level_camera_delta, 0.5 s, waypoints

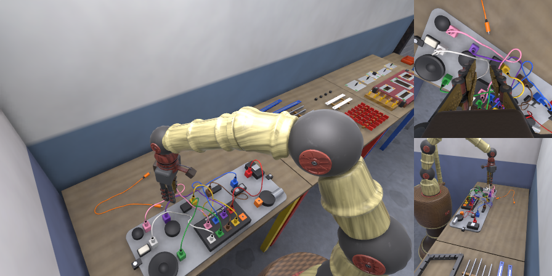R -83 753 472, 2 100 1, 31 -2 95, 28. Base. Camera 1755, 4 70 71, 100 -6 0

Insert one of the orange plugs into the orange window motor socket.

R392569549497491496500
